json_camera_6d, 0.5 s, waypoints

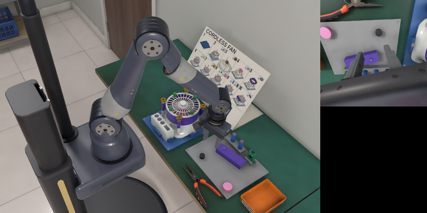R 199 132 1280, -1 69 73, -73 -50 46, 46. Base. Camera 1128, 1 -70 -72
{"arm": {"position": [0.199, 0.132, 1.280], "rotation": [-0.680, 0.527, -0.509, -0.733, -0.500, 0.461], "gripper": 0.046}, "base": [0.000, 0.000, 0.000]}

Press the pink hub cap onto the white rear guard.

{"arm": {"position": [0.258, 0.273, 1.227], "rotation": [-0.738, 0.484, -0.470, -0.675, -0.535, 0.508], "gripper": 0.046}, "base": [0.000, 0.000, 0.000]}
